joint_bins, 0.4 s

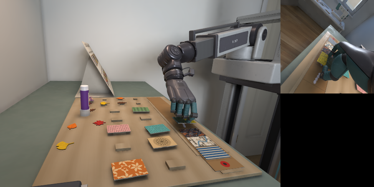R joints -15 77 97 40 -67 -80, 591 267 885, -1 4 -100, 13 99 4, 16, tips 16 22 105, 17 74 105, 7 33 76, -8 29 69, -17 31 61. Torso joints 706. Base. Camera 908 666 1100, -36 -90 -26, -93 36 5

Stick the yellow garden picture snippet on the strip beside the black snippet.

128 124 130 129 130 123 4 128 128 128 128 128 128 128 128 128 128 128 128 128 128 128 128 128 128 128
